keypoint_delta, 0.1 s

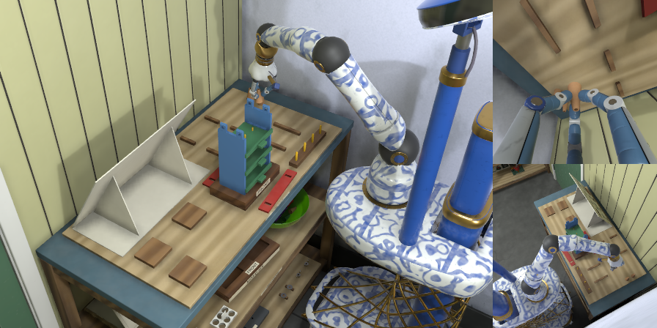R 47 1153 1657, -9 98 20, -99 -10 5, 12, tips 0 -13 147, 13 8 147, -12 7 146. Base. Camera 1290, 0 67 75, 100 0 0

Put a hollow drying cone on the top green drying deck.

R471473462497499496521503495t500505498i494496497m506497497
